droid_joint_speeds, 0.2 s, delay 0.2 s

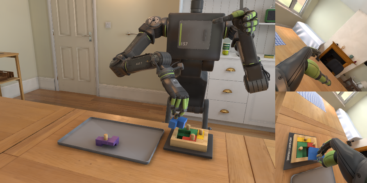R joints 47 27 -55 101 47 -71 5, 495 -42 890, 5 -6 -100, 63 78 -1, 7, tips 15 36 124, 23 57 125, 6 59 124, -10 43 56, -22 42 51. L joints 41 13 -17 137 6 -91 104, 506 107 1238, 68 -71 -18, -73 -69 -2, 96, tips 15 12 123, 21 -106 124, 4 -106 125, -13 -107 122, -28 -104 102. Torso joints 448. Camera 1300 -6 1226, -93 -22 -30, -24 97 2

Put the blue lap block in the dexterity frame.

[0.04, -0.05, -0.04, -0.04, 0.02, -0.02, -0.07, 1.00, 0.000, 0.000, 0.000, 0.000, 0.000, 0.000, 0.000, 0.000, 0.000, 0.000, 0.000, 0.000, 0.000, 0.000, 0.000, 0.00, 0.00, 0.00, 0.00, 0.00, 0.00, 0.00, 0.00, 0.000, 0.000, 0.000, 0.000, 0.000, 0.000, 0.000, 0.000, 0.000, 0.000, 0.000, 0.000, 0.000, 0.000, 0.000, 0.000]
